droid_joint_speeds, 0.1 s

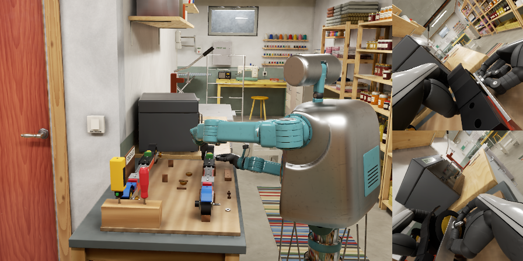R joints 21 11 -31 95 -50 -37 161, 619 -115 942, 82 58 0, 57 -81 -14, 9, tips 17 30 106, 18 64 108, 6 45 64. L joints 92 3 -104 48 118 -21 -27, 662 -83 949, 20 -28 -94, -54 77 -34, 10, tips 15 -30 124, 16 -66 125, 7 -45 63. Torso joints 303. Base. Camera -526 1469 1495, 61 -76 -21, -78 -63 1

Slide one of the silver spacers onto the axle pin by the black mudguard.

[0.00, 0.00, 0.00, 0.00, 0.00, 0.00, 0.00, 0.82, 0.010, -0.010, 0.001, 0.000, 0.015, -0.010, 0.000, -0.010, 0.030, 0.00, 0.00, 0.00, 0.00, 0.00, 0.00, 0.00, 0.78, -0.001, 0.036, 0.000, 0.001, -0.016, 0.000, 0.000, 0.000, 0.030, 0.000, 0.000, 0.000, 0.00]
